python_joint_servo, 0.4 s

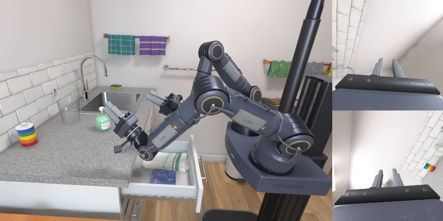R joints -32 56 -12 115 12 -103 -133, 566 -21 1183, 88 10 47, 47 -44 -77, 27. L joints 2 62 -2 81 -29 -89 -76, 711 135 1180, 74 -27 61, -47 44 77, 27. Torso joints 592. Base. Camera 468 780 1451, 3 -92 -39, -100 -5 3
right.servo_j([-0.562, 0.980, -0.209, 2.000, 0.217, -1.792, -2.318])
right.gripper.move(0.027)
left.servo_j([0.029, 1.088, -0.044, 1.421, -0.503, -1.550, -1.322])
left.gripper.move(0.027)
torso.move(0.592)
base.move(0.000, 0.000, 0.000)

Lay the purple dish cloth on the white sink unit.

right.servo_j([-0.559, 0.980, -0.210, 1.997, 0.215, -1.790, -2.316])
left.servo_j([0.028, 1.091, -0.043, 1.416, -0.502, -1.547, -1.322])
base.move(0.023, -0.029, -0.053)
